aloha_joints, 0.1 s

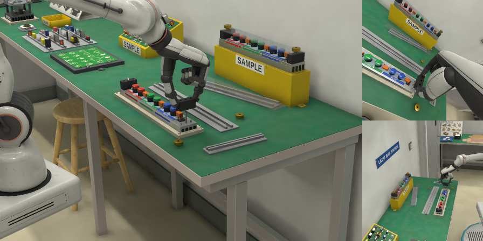R joints 35 -14 126 13 41 -47, 483 -211 105, 2 0 -100, 97 -24 2, 27, tips 21 33 176, 21 100 178, 9 64 89, -14 60 80, -31 59 73. Torso joints 334. Base. Camera -588 -1281 688, 64 66 -39, 71 -71 -3
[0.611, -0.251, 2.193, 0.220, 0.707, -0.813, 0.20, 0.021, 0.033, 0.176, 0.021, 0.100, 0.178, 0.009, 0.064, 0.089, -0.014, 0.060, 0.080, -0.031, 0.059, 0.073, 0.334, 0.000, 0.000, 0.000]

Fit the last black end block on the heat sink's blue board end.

[0.612, -0.249, 2.203, 0.230, 0.695, -0.819, 0.09, 0.023, 0.052, 0.172, 0.024, 0.080, 0.174, 0.009, 0.063, 0.089, -0.015, 0.060, 0.079, -0.030, 0.059, 0.073, 0.334, 0.000, 0.000, 0.000]
